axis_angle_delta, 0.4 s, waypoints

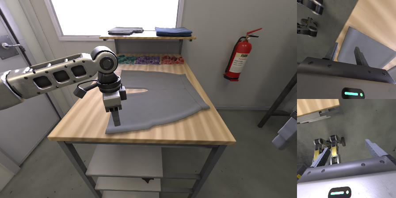R 284 -329 978, 0 0 -100, 0 -100 0, 110. L 461 118 880, 0 0 -100, 96 30 0, 52. Base. Head 0 35. Camera 128 0 1197, 81 0 -58, 0 -100 0

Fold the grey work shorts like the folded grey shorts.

right position: 0.0 0.0 0.0
left position: 0.5 2.2 -1.8; rotation: 0.03 0.00 -1.00 10.5; gripper: 5.2
base: 0.0 0.0 0.0
head: -0.2 0.0
